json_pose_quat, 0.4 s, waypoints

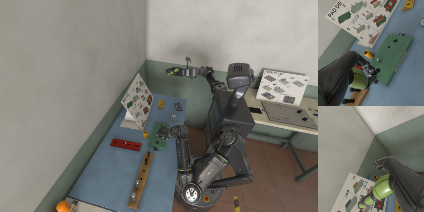R 455 -361 1183, 93 20 -31, 15 -97 -18, 96, tips 15 -12 123, 21 106 124, 4 106 125, -13 107 122, -28 104 102. L 388 126 959, 4 -2 -100, -84 54 -4, 0, tips 15 -38 124, 23 -50 125, 6 -55 125, -10 -42 57, -22 -41 52. Base. Camera 363 718 1758, 10 -75 -66, -98 -18 6
{"right": {"position": [0.455, -0.361, 1.183], "rotation": [0.118, -0.809, -0.008, -0.576], "gripper": 0.096, "thumb": [0.015, -0.012, 0.123], "index": [0.021, 0.106, 0.124], "middle": [0.004, 0.106, 0.125], "ring": [-0.013, 0.107, 0.122], "little": [-0.028, 0.104, 0.102]}, "left": {"position": [0.388, 0.126, 0.959], "rotation": [0.014, -0.478, 0.878, -0.018], "gripper": 0.000, "thumb": [0.015, -0.038, 0.124], "index": [0.023, -0.050, 0.125], "middle": [0.006, -0.055, 0.125], "ring": [-0.010, -0.042, 0.057], "little": [-0.022, -0.041, 0.052]}, "base": [0.000, 0.000, 0.000]}

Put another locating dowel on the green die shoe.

{"right": {"position": [0.455, -0.362, 1.182], "rotation": [0.119, -0.809, -0.008, -0.576]}, "left": {"position": [0.431, 0.000, 0.945], "rotation": [0.014, -0.477, 0.878, -0.018], "thumb": [0.015, -0.044, 0.122], "index": [0.022, -0.047, 0.124], "middle": [0.006, -0.050, 0.123], "ring": [-0.010, -0.042, 0.058]}}
